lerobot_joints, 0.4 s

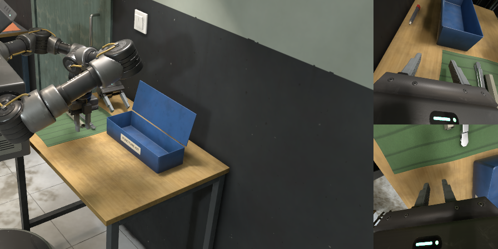R joints 117 10 -100 129 -69 17 117, 366 -66 72, 0 0 -100, 100 7 0, 31. L joints 88 37 -97 92 -30 24 -109, 595 66 48, 6 -83 -55, -100 -8 1, 70. Torso joints 572. Base. Camera -240 -1473 934, 55 69 -48, 81 -57 10
{"right_j1.pos": 116.9, "right_j2.pos": 9.6, "right_j3.pos": -99.6, "right_j4.pos": 129.3, "right_j5.pos": -69.0, "right_j6.pos": 17.3, "right_j7.pos": 116.8, "right_grip.pos": 28, "left_j1.pos": 88.0, "left_j2.pos": 36.6, "left_j3.pos": -96.7, "left_j4.pos": 91.6, "left_j5.pos": -30.1, "left_j6.pos": 24.4, "left_j7.pos": -108.9, "left_grip.pos": 63, "t1.pos": 572.2, "forward.pos": 0.0, "left.pos": 0.0, "turn_left.pos": 0.0}

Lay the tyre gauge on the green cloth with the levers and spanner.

{"right_j1.pos": 116.9, "right_j2.pos": 9.7, "right_j3.pos": -99.6, "right_j4.pos": 129.3, "right_j5.pos": -68.9, "right_j6.pos": 17.3, "right_j7.pos": 116.9, "right_grip.pos": 28, "left_j1.pos": 87.9, "left_j2.pos": 23.0, "left_j3.pos": -97.5, "left_j4.pos": 71.9, "left_j5.pos": -29.9, "left_j6.pos": 29.9, "left_j7.pos": -110.9, "left_grip.pos": 71, "t1.pos": 572.2, "forward.pos": -0.2, "left.pos": 0.0, "turn_left.pos": 0.0}
